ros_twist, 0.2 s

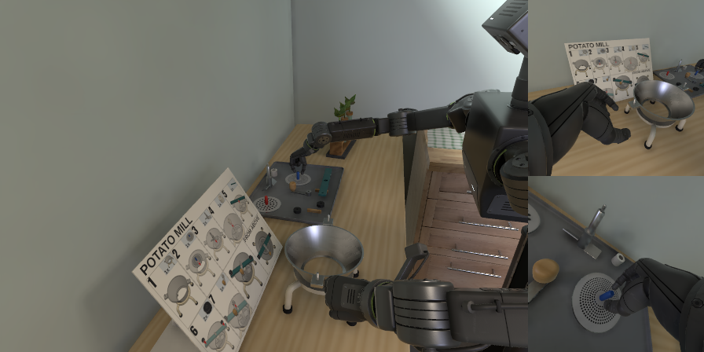R 652 -330 865, 0 0 -100, 96 -26 0, 12, tips 12 22 105, 13 56 105, 5 37 63, -8 34 56, -18 33 50. L 368 412 1036, -1 -64 -77, -100 0 0, 23, tips 13 -14 104, 13 -64 105, 5 -36 62, -8 -34 56, -17 -33 50. Base. Camera 340 841 1498, 33 -82 -47, -94 -33 -7

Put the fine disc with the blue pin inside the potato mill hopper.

right_twist: {linear: {x: 0.000, y: 0.001, z: -0.006}, angular: {x: -0.01, y: 0.01, z: 0.04}}
right_gripper: {position: 0.012}
right_thumb: {thumb_x: 0.000, thumb_y: 0.000, thumb_z: 0.000}
right_index: {index_x: 0.000, index_y: 0.000, index_z: 0.000}
right_middle: {middle_x: 0.000, middle_y: 0.000, middle_z: 0.000}
right_ring: {ring_x: 0.000, ring_y: 0.000, ring_z: 0.000}
right_little: {little_x: 0.000, little_y: 0.000, little_z: 0.000}
left_twist: {linear: {x: 0.000, y: 0.000, z: 0.000}, angular: {x: 0.00, y: 0.00, z: 0.00}}
left_gripper: {position: 0.023}
left_thumb: {thumb_x: 0.000, thumb_y: 0.000, thumb_z: 0.000}
left_index: {index_x: 0.000, index_y: 0.000, index_z: 0.000}
left_middle: {middle_x: 0.000, middle_y: 0.000, middle_z: 0.000}
left_ring: {ring_x: 0.000, ring_y: 0.000, ring_z: 0.000}
left_little: {little_x: 0.000, little_y: 0.000, little_z: 0.000}
cmd_vel: {linear: {x: 0.000, y: 0.000}, angular: {z: 0.00}}
